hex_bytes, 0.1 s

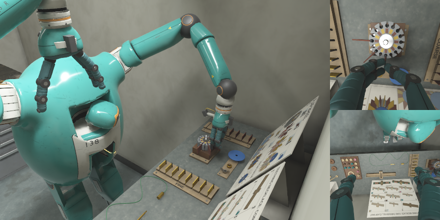R -217 224 493, 1 100 0, 61 -1 79, 126, tips 0 -75 146, 12 74 147, -12 74 147. L 202 583 764, -5 100 -5, 63 7 78, 0, tips 0 6 145, 12 -7 146, -12 -7 146. Base. Camera 660, -1 48 87, 100 2 0

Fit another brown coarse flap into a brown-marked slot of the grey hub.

800800800800800800000800800800800800800800800800800800800800800800FFF80083680D8007CB80D8007CC80E800800800
